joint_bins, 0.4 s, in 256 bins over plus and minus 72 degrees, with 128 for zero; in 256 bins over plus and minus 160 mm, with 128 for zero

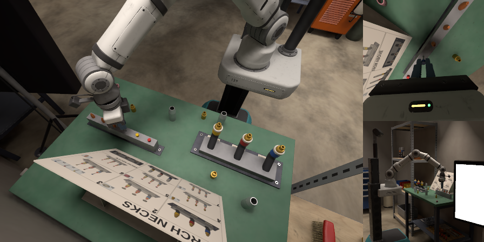R joints 34 47 79 0 54 17, 588 -359 103, 0 0 -100, -78 -62 0, 10. Torso joints 515. Base. Camera 795 -57 609, -50 -19 -84, -38 93 1

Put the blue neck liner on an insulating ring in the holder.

123 115 138 128 132 123 0 128 128 128 128
